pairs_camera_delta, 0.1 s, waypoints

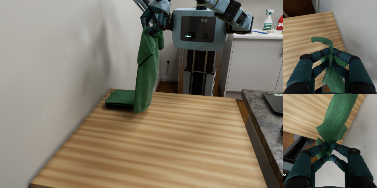R 76 -348 1052, -19 89 42, -97 -10 -23, 0, tips 18 -10 129, 19 7 128, -19 7 128, -19 -9 129. L 31 -255 885, -41 90 15, -81 -44 39, 0, tips 18 9 128, 19 -6 128, -19 -8 129, -19 7 128. Base. Camera 1425, -2 -90 -43

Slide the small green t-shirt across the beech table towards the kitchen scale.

R: position x=+0 y=-1 z=+1 rotation rx=+0.0 ry=+0.0 rz=-0.1 grip=-1 thumb thumb_x=+1 thumb_y=+15 thumb_z=-7 index index_x=+0 index_y=-20 index_z=-11 middle middle_x=+0 middle_y=-22 middle_z=-12 ring ring_x=+0 ring_y=+23 ring_z=-13 | L: position x=+0 y=+0 z=+0 rotation rx=+0.0 ry=+0.1 rz=-0.3 thumb thumb_x=+0 thumb_y=-13 thumb_z=-6 index index_x=+0 index_y=+20 index_z=-11 middle middle_x=+0 middle_y=+21 middle_z=-12 ring ring_x=+0 ring_y=-21 ring_z=-12 | base forward=+0 left=+0 turn_left=+0.0
